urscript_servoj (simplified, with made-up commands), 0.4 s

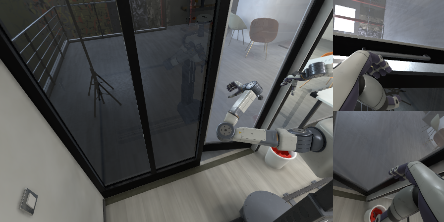R joints 124 20 -92 103 -94 87 -96, 502 10 1258, 0 0 -100, 100 0 0, 96, tips 15 -12 123, 21 106 124, 4 106 125, -13 107 122, -28 104 102. L joints 63 71 -36 124 47 -86 8, 537 394 1224, 34 54 -77, -92 35 -17, 52, tips 15 -14 124, 21 -81 126, 4 -81 125, -12 -83 122, -28 -84 109. Torso joints 752. Base. Camera -406 877 1915, 75 -1 -66, -5 -100 -4
right: servoj([2.1557, 0.3409, -1.6099, 1.7979, -1.6407, 1.5257, -1.6820])
right: rq_move(0)
right: set_thumb([0.015, -0.012, 0.123])
right: set_index([0.021, 0.106, 0.124])
right: set_middle([0.004, 0.106, 0.125])
right: set_ring([-0.013, 0.107, 0.122])
right: set_little([-0.028, 0.104, 0.102])
left: servoj([1.0994, 1.2450, -0.6289, 2.1650, 0.8288, -1.5012, 0.1423])
left: rq_move(117)
left: set_thumb([0.015, -0.014, 0.124])
left: set_index([0.021, -0.081, 0.126])
left: set_middle([0.004, -0.081, 0.125])
left: set_ring([-0.012, -0.083, 0.122])
left: set_little([-0.028, -0.084, 0.109])
set_torso([0.752])
set_base([0.000, 0.000, 0.0000])

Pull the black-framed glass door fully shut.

left: servoj([1.0731, 1.0694, -0.7860, 2.0384, 0.4534, -1.3117, -0.0494])
left: rq_move(112)
left: set_thumb([0.015, -0.012, 0.124])
left: set_index([0.021, -0.082, 0.126])
left: set_ring([-0.012, -0.082, 0.122])
left: set_little([-0.027, -0.084, 0.109])
set_base([0.000, 0.000, 0.0002])
